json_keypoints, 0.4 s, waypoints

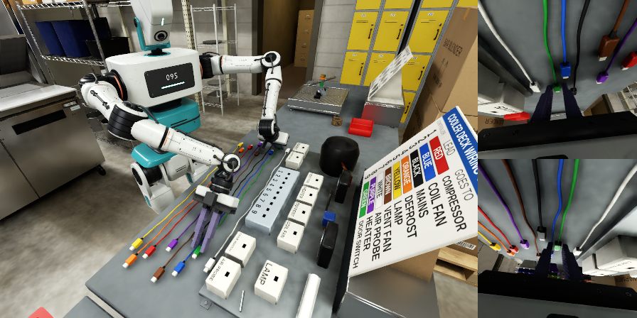R 582 -249 20, 20 -68 -70, 96 27 0, 22. L 405 373 18, -21 68 -70, -96 -29 1, 23. Base. Camera 971 -449 599, -60 58 -55, 71 71 -3
{"right": {"points": [558.7, -166.7, 104.6, 561.8, -254.7, 20.3, 602.5, -243.1, 20.3]}, "left": {"points": [430.2, 291.9, 102.7, 384.8, 367.2, 18.3, 425.9, 379.4, 18.0]}, "base": [0.0, 0.0, 0.000]}

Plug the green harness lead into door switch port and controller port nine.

{"right": {"points": [558.4, -167.7, 103.0, 572.3, -251.9, 18.1, 591.8, -246.4, 18.2]}, "left": {"points": [430.6, 291.4, 103.0, 396.2, 369.9, 18.5, 415.3, 375.6, 18.4]}}
